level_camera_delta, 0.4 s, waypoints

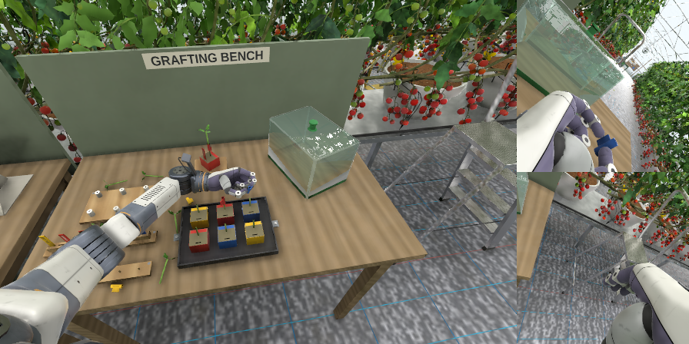R 587 253 118, 0 100 0, 26 0 97, 96, tips 15 -12 123, 21 106 124, 4 106 125, -13 107 122, -28 104 102. L -21 538 462, 77 7 -63, -63 1 -77, 5, tips 18 -32 107, 18 -60 108, 6 -44 66, -10 -42 59, -21 -41 53. Base. Head 15 45. Camera 664, 0 71 71, 100 0 0

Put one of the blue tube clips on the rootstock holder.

R499500499500500500500 L506511498500503495497t499499499i500503499m500500502r500500501l500500501 B500500500
